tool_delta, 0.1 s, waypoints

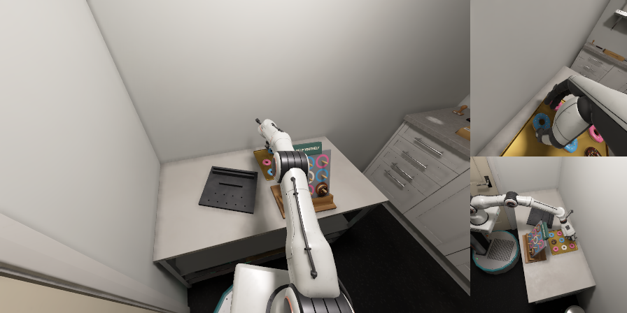R 261 776 891, -9 97 24, 90 -3 44, 63, tips 22 24 177, 33 109 178, 9 109 178, -14 57 94, -30 56 85. Base. Head 8 45. Camera 848, 0 70 71, 100 0 0

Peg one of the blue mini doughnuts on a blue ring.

R497501510500501499499t500499500i500500500r500500499l500500500 B500500500
